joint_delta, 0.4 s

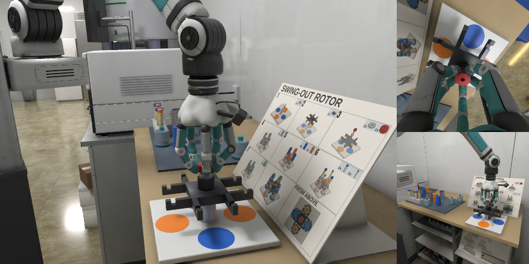R joints 71 49 89 0 43 159, 257 -560 137, 0 0 -100, -65 76 0, 27, tips 0 -22 146, 21 -7 147, 13 17 147, -13 17 147, -20 -7 147. Torso joints 839. Base. Camera -87 -1059 376, 53 80 -27, 83 -56 -3

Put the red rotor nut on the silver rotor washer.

R500500500500500543507t500496499i504499499m503504499r498504499l496499499
